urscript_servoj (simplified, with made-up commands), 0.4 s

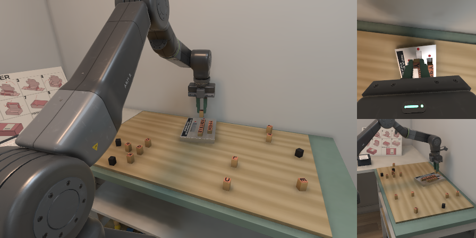R joints 7 63 45 1 65 -6, 759 -152 89, 11 0 -99, -3 -100 -1, 17. Torso joints 497. Camera -87 -232 423, 89 20 -41, 20 -98 -4
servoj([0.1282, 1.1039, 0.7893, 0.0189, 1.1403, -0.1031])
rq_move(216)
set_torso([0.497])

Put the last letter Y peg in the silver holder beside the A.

servoj([0.1407, 1.1094, 0.7937, 0.0142, 1.1324, -0.1311])
rq_move(255)
